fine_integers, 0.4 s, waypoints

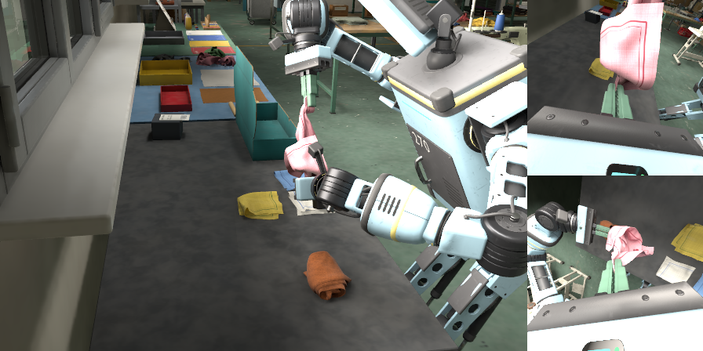R 463 54 370, 1 42 -91, 50 -79 -36, 2. L 482 145 196, 4 -93 -38, -100 -4 -1, 3. Base. Camera 792 1245 710, -17 -90 -40, -98 18 2
46347,5423,37037,-26271,-7031,-1746,197,48202,14538,19587,15207,-14697,10283,254,0,0,0

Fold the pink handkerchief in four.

46425,4592,36321,-25765,-7846,-2081,0,48334,14922,21262,15947,-14981,9953,0,1,-20,0
